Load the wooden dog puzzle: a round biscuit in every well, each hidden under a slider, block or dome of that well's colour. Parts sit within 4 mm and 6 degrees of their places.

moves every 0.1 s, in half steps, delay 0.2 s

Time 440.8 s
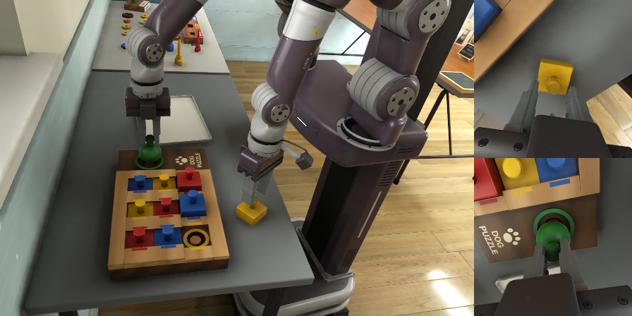C536 R463622429500600500402500480020e506526466 L527630397500600500564500577040e550508406

hold
R502500501
hold
L501498503
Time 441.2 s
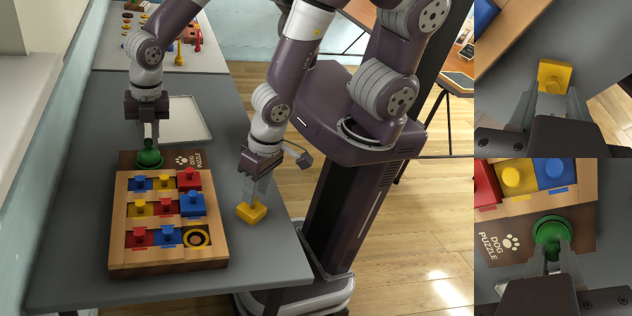C536 R462623428500600500402500480020e506527465 L527630397500600500564500577040e550508406

hold
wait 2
L501502503
R502500501 L501506503
R502502501 L502508501
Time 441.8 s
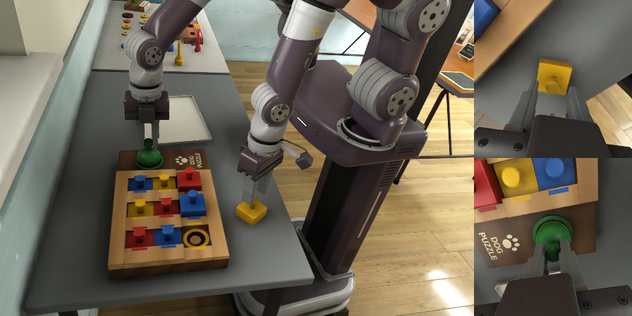C536 R462623428500600500402500480020e506527465 L527630398500600500564500577040e550508406

R501502503 L502510501
R501502503 L502510501
R503502502 L501508503
R503502502 L501508503
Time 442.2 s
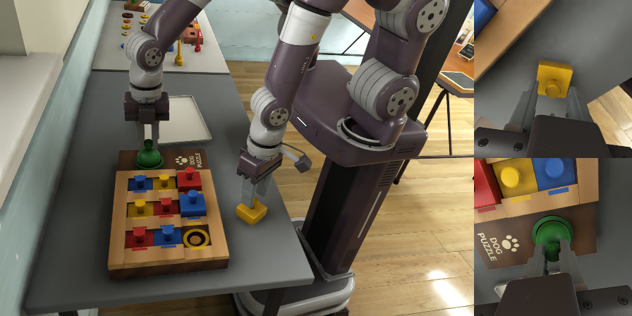C536 R462624428500600500402500480020e506527465 L526633398500600500564500577040e548509406

R502502501 L502510501
R501504503 L502510501
R501504503 L502506501
R502504501 L502504501
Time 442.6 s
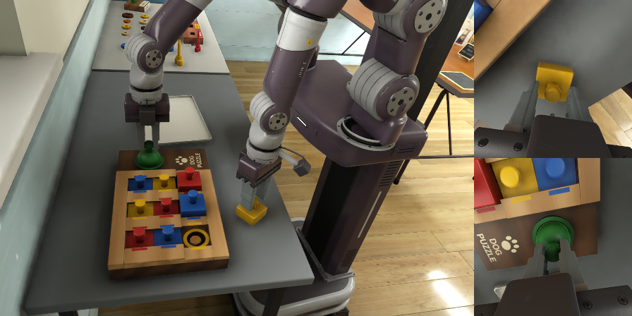C536 R463625428500600500402500480020e506528465 L527635398500600500564500577040e546511405

R502502501
hold
R502498501500500500513 L501498503500498500470
hold
